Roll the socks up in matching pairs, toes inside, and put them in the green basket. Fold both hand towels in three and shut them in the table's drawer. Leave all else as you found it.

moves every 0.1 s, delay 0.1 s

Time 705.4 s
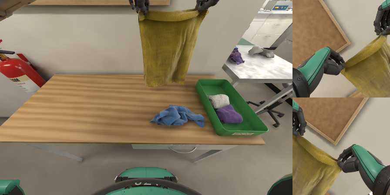C549 R551516364479581555483442580000t518545622i522560626m504559626r487552622l473555609e615498250 L500515364521581555483558421000t516455622i521441626m504443625r488450622l472448609e410518287 E500543

B498509500
B496518500
B493527500
B491536500
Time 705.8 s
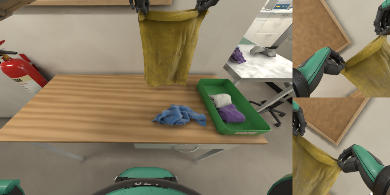C549 R551516364479581555483442580000t518545622i522560626m504559626r487552622l473555609e615498250 L500516364520581555483558420000t516455622i521441626m504443625r488450622l472448609e410518287 E500543

B490542500
B489547500
B487550500
B487552500
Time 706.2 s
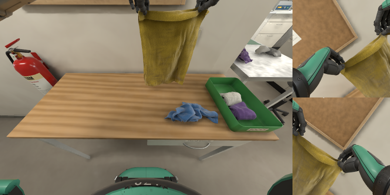C549 R551516364479581555483442580000t518545622i522560626m504559626r487552622l473555609e618498251 L500515364520581555483558421000t516455622i521441626m504443625r488450622l472448609e413518288 E500543

B487552500
B488550500
B488547500
B490542500
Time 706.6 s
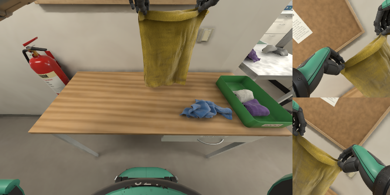C549 R551515364479581555483442579000t518545622i522560626m504559626r487552622l473555609e618498251 L500515365521581555483558421000t516455622i521441626m504443625r488450622l472448609e413518288 E500543

B491536500
B493528500
B495520500
B498511500
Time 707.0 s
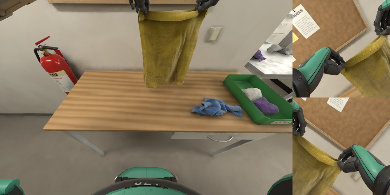C549 R551515364480581555483442579000t518545622i522560626m504559626r487552622l473555609e617498251 L500515364521581555483558421000t516455622i521441626m504443625r488450622l472448609e412518288 E500543

hold
hold
hold
hold
